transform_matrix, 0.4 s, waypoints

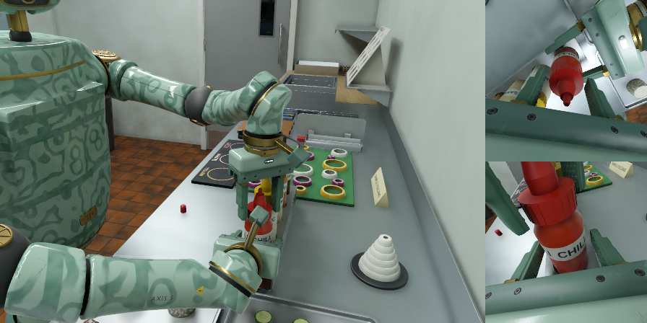R 553 -16 966, 0 95 -31, 100 -1 -1, 71. L 553 -20 1039, 0 -1 -100, -74 -67 0, 60. Base. Camera 666 -598 1387, -23 89 -39, 97 26 2
right matrix: 0.008 1.000 0.003 0.553 0.307 -0.005 0.952 -0.016 0.952 -0.007 -0.307 0.966; gripper: 0.071
left matrix: 0.674 -0.738 0.001 0.553 -0.738 -0.674 -0.006 -0.020 0.005 0.003 -1.000 1.039; gripper: 0.060
base: 0.000 0.000 0.000

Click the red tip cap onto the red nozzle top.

right matrix: 0.008 1.000 -0.002 0.553 0.311 -0.001 0.951 -0.021 0.950 -0.008 -0.311 0.968; gripper: 0.072
left matrix: 0.676 -0.737 0.000 0.553 -0.737 -0.676 -0.008 -0.019 0.006 0.005 -1.000 1.048
